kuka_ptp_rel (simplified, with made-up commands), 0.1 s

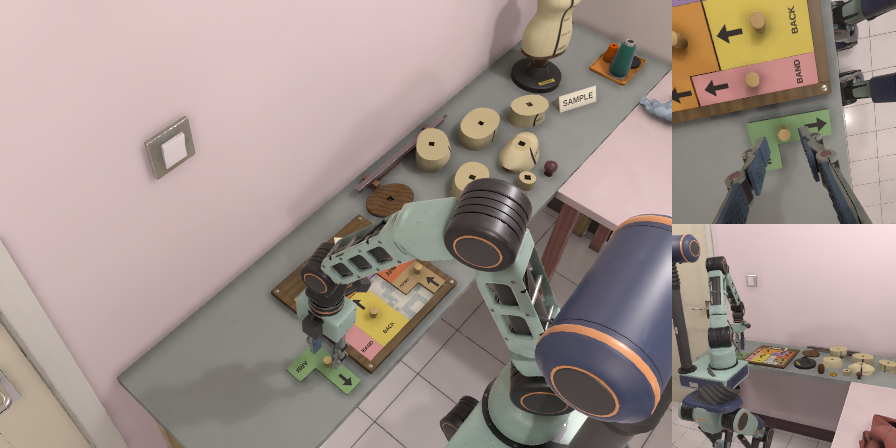R joints -29 19 -14 125 8 37 97, 393 111 64, 0 1 -100, -100 -4 0, 42. Torso joints 280. Base. Camera -40 602 1284, 40 -48 -78, -76 -65 0

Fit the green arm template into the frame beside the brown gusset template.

PTP_REL {A1 0.01, A2 0.91, A3 0.14, A4 0.38, A5 0.20, A6 -1.44, A7 -0.06}
GRIP(34.2)
